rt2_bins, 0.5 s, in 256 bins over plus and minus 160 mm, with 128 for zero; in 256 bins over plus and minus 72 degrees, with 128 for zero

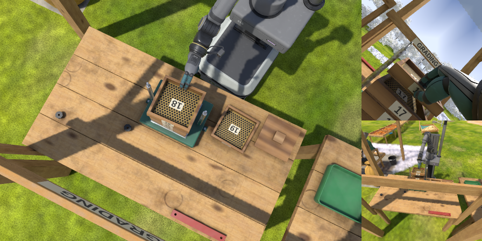R 575 -58 275, 64 10 -76, 76 11 64, 7, tips 11 30 104, 17 49 106, 4 50 106. Base. Camera 821 77 1276, -13 -7 -99, -58 82 1

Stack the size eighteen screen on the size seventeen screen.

0 128 128 127 128 128 128 255 128 128 128 128 128 128 128 128 128 128 128 128
